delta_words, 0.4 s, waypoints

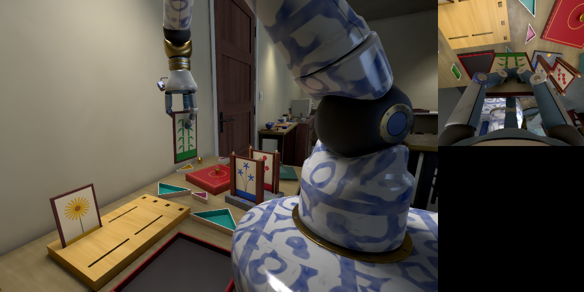R -105 65 579, 1 100 -1, 92 0 40, 1, tips 0 -7 146, 6 2 146, -10 6 147. Base. Camera 364, -1 23 97, 100 3 0

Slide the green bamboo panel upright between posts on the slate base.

R right 158 up 45 away 25 tipnear 1 cw 6 tipright 1 open 10t500516491i478488484m522488485
